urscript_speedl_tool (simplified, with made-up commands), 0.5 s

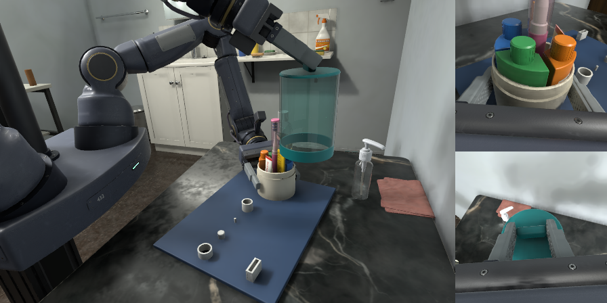R 117 45 429, 80 59 -2, -2 0 -100, 39. L 91 323 550, 25 26 -93, -97 0 -26, 88. Base. Camera 365, -3 41 91, 100 8 0

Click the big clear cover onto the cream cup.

right: speedl(in_tool([0.067, -0.187, -0.111, 0.29, 0.01, -0.21]), a=5)
right: rq_move(191)
left: speedl(in_tool([0.000, 0.000, 0.000, 0.00, 0.00, 0.00]), a=5)
left: rq_move(67)
set_base([0.000, 0.000, 0.000])
